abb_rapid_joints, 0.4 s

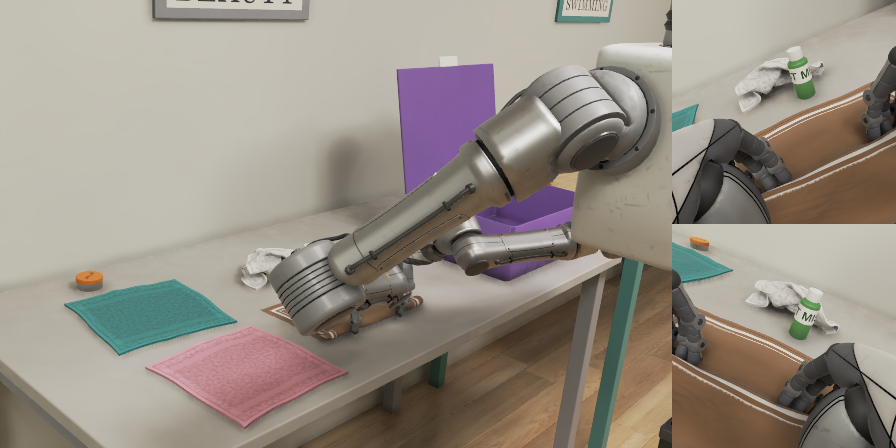R joints 26 29 -61 101 3 -60 80, 586 -48 18, 4 27 -96, 100 0 4, 69, tips 12 9 134, 24 93 135, 7 95 135, -12 94 131. L joints 35 39 -74 103 4 -55 95, 587 80 18, 3 -27 -96, -100 1 -3, 66, tips 12 -11 134, 25 -92 135, 7 -94 135, -11 -93 131. Torso joints 827. Base. Camera -357 1099 667, 66 -69 -31, -71 -71 7
T_ROB_R: MoveAbsJ [26.0,29.0,-60.7,101.1,2.7,-60.3,79.9], vmax, fine, tool0;
T_ROB_R: g_MoveTo 69.2;
T_ROB_R: Set_thumb [11.7,8.8,133.9];
T_ROB_R: Set_index [24.5,93.0,135.3];
T_ROB_R: Set_middle [6.7,95.4,135.3];
T_ROB_R: Set_ring [-11.8,93.6,131.4];
T_ROB_L: MoveAbsJ [35.2,39.5,-74.3,102.9,4.4,-54.7,94.6], vmax, fine, tool0;
T_ROB_L: g_MoveTo 65.7;
T_ROB_L: Set_thumb [12.1,-11.0,134.3];
T_ROB_L: Set_index [24.6,-92.1,135.5];
T_ROB_L: Set_middle [6.6,-93.6,135.4];
T_ROB_L: Set_ring [-11.4,-92.7,131.4];
Set_torso [826.9];
Set_base [0.0,0.0,0.0];

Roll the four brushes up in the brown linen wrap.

T_ROB_R: MoveAbsJ [26.3,28.9,-60.6,100.8,3.1,-60.2,79.8], vmax, fine, tool0;
T_ROB_R: g_MoveTo 51.3;
T_ROB_R: Set_thumb [11.9,20.8,133.0];
T_ROB_R: Set_index [24.5,86.0,135.3];
T_ROB_R: Set_middle [6.8,89.2,134.3];
T_ROB_R: Set_ring [-10.9,90.1,131.5];
T_ROB_L: MoveAbsJ [35.2,39.4,-74.3,102.6,4.5,-54.4,94.5], vmax, fine, tool0;
T_ROB_L: g_MoveTo 66.0;
T_ROB_L: Set_thumb [11.9,-10.2,133.3];
T_ROB_L: Set_index [24.3,-92.0,135.5];
T_ROB_L: Set_middle [6.6,-91.6,135.4];
T_ROB_L: Set_ring [-11.5,-89.2,131.4];
Set_base [0.0,0.1,0.0];
